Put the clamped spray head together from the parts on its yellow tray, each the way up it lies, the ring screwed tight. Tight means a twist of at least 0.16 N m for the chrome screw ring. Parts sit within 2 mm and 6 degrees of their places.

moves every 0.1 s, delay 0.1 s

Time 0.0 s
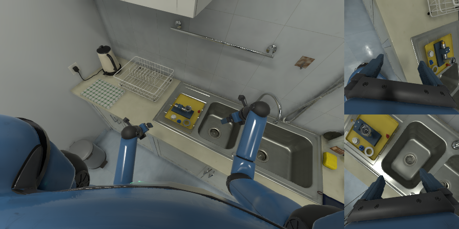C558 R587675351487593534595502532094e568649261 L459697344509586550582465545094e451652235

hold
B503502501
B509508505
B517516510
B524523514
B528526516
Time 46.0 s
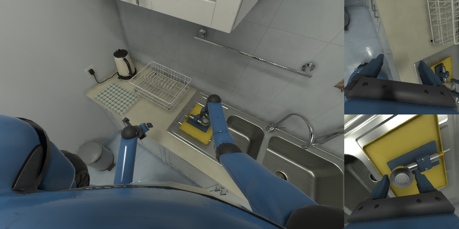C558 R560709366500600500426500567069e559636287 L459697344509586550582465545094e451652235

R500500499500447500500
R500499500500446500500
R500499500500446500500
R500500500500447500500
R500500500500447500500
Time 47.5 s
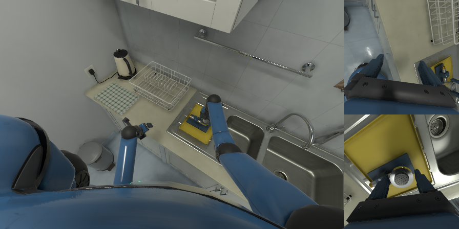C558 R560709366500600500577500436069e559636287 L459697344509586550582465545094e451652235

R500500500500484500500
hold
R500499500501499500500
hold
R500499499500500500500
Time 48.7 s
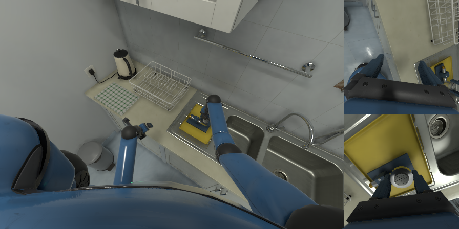C558 R560709366500600500548500412057e559636287 L459697344509586550582465545094e451652235

R500500500500551500500
R500500500500551500500
R500500500500551500500
R500500500500551500500
R500500500500551500500
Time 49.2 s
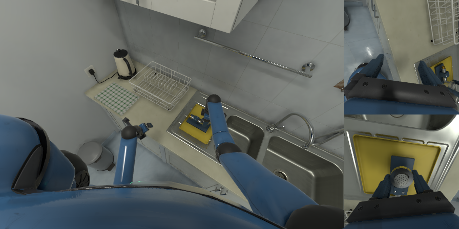C558 R560709366500600500463500407057e559636287 L459697344509586550582465545094e451652235

R500500500500551500500
R500500500501551500500
R500500500501551500500
R500500500500551500500
R500500500500550500500
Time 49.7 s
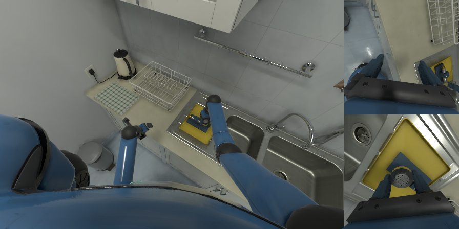C558 R560709366500600500402500480057e559636287 L459697344509586550582465545094e451652235

R500500500500551500500
R500500500500551500500
R500500500500551500500
R500500500500551500500
R500500500500551500500
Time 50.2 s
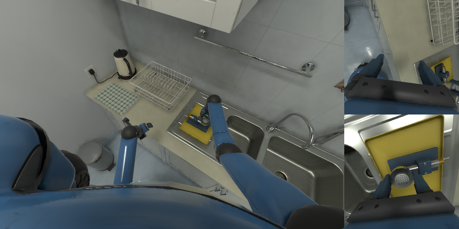C558 R560709366500600500428500570057e559636287 L459697344509586550582465545094e451652235

R500500500500551500500
R500500500500551500500
R500500500500550500500
R500500500500551500500
R500500500500550500500
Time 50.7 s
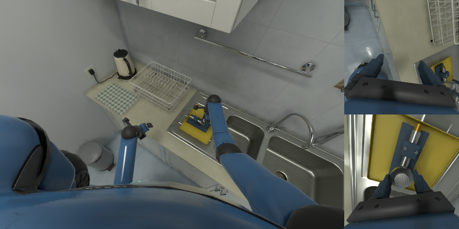C558 R560709366500600500518500598057e559636287 L459697344509586550582465545094e451652235

R500500500500546500500
R500500500500542500500
R500500500500538500500
R500500499500533500500
R500500499500529500500
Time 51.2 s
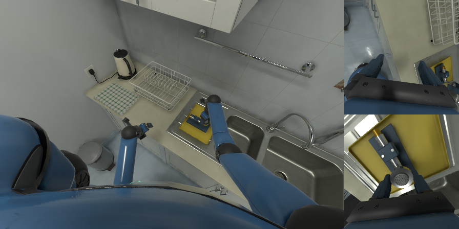C558 R560709366500600500587500550058e559636287 L459697344509586550582465545094e451652235

R500500500500524500500
R500499500500514500500
hold
hold
R500499500500501500522
R500498500
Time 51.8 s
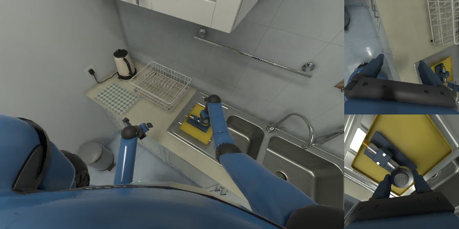C558 R560709366500600500595500530058e558636287 L459697344509586550582465545094e451652235

hold
hold
hold
hold
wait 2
R500495500500500500514
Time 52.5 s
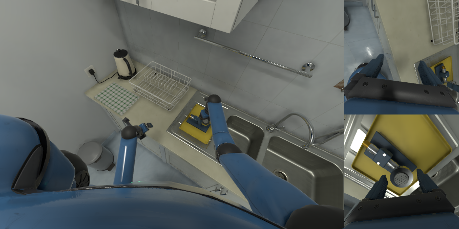C558 R560709366500600500596500529080e559636287 L459697344509586550582465545094e451652235

R500489499
R500481499503500500500
R500473499508500500500
R500471493512500500500
R500473485515500500500
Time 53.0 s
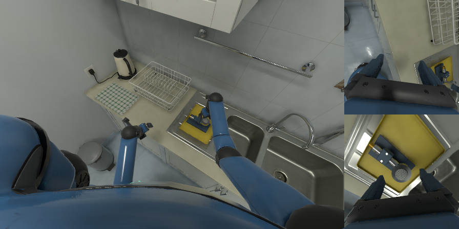C558 R560700366500600506596498529094e559640282 L459697344509586550582465545094e451652235

R499479475517500500500 L500499499
R499484468517500500500
R499488468515500499500
R500492473512500499500
R500495482509500500500
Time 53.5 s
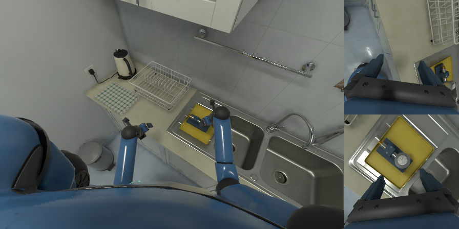C558 R560689351501593538596488527094e558653249 L459697344509586550582465545094e451652235

R500497489505500500500
R500499495502500500500
hold
hold
hold
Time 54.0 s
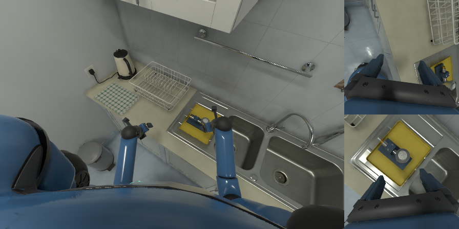C558 R560688347501590544596486526094e558653243 L459697344509586550582465545094e451652235

hold
hold
hold
R500501500
hold
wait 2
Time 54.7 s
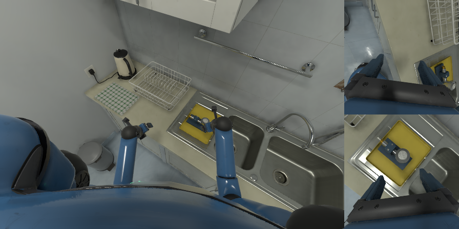C558 R560688347501590544596486526094e558653243 L459697344509586550582465545094e451652235

hold
hold
hold
hold
hold
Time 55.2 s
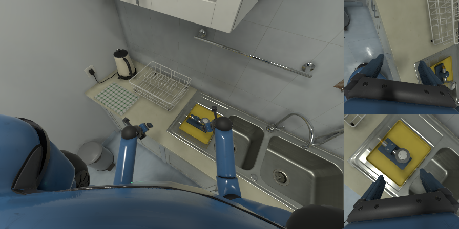C558 R560688347501590544596486526094e558653243 L459697344509586550582465545094e451652235

hold
hold
hold
hold
hold
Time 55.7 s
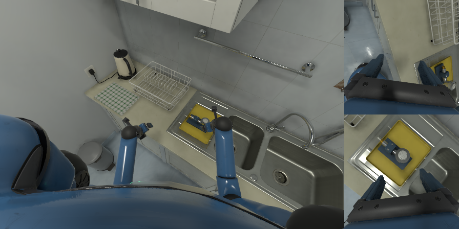C558 R560688347501590544596486526094e558653243 L459697344509586550582465545094e451652235

done
